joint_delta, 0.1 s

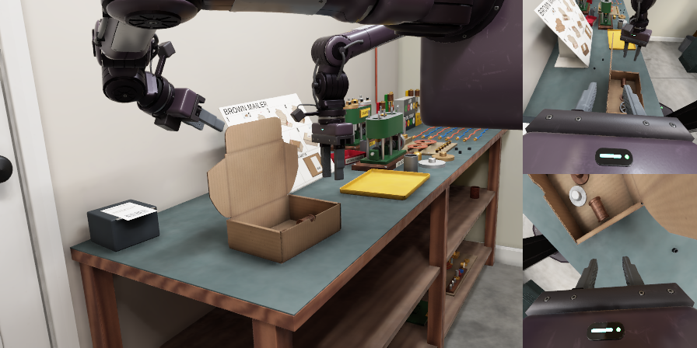R joints 95 44 -108 105 -72 3 87, 446 -167 116, -4 7 -100, 90 -43 -7, 43. L joints 99 58 -108 91 -32 50 56, 546 130 274, 0 -87 -50, -100 1 0, 46. Torso joints 764. Base. Camera -139 782 397, 63 -74 -24, -77 -64 -6

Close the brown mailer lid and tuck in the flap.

R500550508488491516530500 L500499500499500500500500 B500500500
